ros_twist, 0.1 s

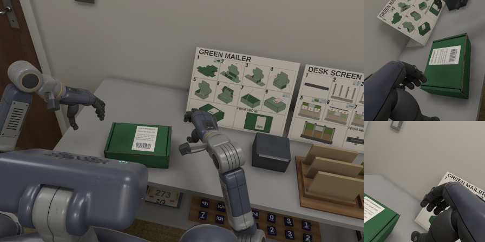R 523 -169 919, 50 32 -80, 82 13 56, 47, tips 15 16 124, 21 78 125, 4 78 125, -12 78 121, -28 80 110. L 514 151 931, 2 -5 -100, -60 80 -5, 68, tips 15 -6 125, 21 -88 126, 4 -88 125, -12 -89 122, -27 -90 109. Base. Camera -142 -133 1568, 73 -1 -68, 4 -100 6

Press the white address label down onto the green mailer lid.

finished: true
